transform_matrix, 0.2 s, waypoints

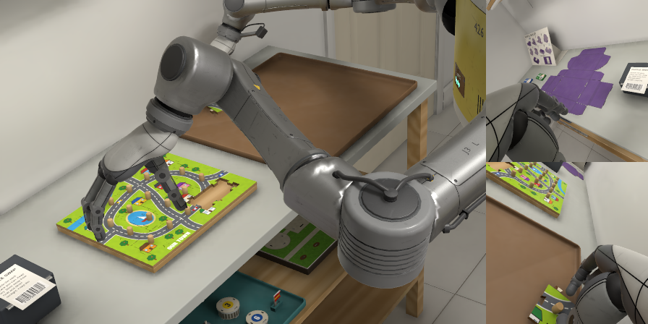R 547 -669 836, 0 0 -100, 84 54 0, 15, tips 16 29 122, 18 73 124, 7 47 80, -11 43 71. L 694 222 1111, -1 0 -100, -97 -26 1, 104, tips 9 10 133, 25 -112 135, 6 -113 135, -11 -113 131. Base. Camera 569 1200 1764, -3 -85 -52, -99 9 -10
right matrix: -0.541 0.841 0.004 0.547 0.841 0.541 0.003 -0.669 0.000 0.005 -1.000 0.836; gripper: 0.015; thumb: 0.016 0.029 0.122; index: 0.018 0.073 0.124; middle: 0.007 0.047 0.080; ring: -0.011 0.043 0.071
left matrix: 0.259 -0.966 -0.006 0.694 -0.966 -0.259 0.000 0.222 -0.001 0.006 -1.000 1.111; gripper: 0.104; thumb: 0.009 0.010 0.133; index: 0.025 -0.112 0.135; middle: 0.006 -0.113 0.135; ring: -0.011 -0.113 0.131
base: 0.000 0.000 0.000

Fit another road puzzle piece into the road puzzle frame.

right matrix: -0.541 0.841 0.004 0.547 0.841 0.541 0.003 -0.669 0.001 0.005 -1.000 0.833; gripper: 0.014; thumb: 0.016 0.030 0.122; index: 0.018 0.071 0.124; middle: 0.006 0.047 0.080; ring: -0.011 0.043 0.072
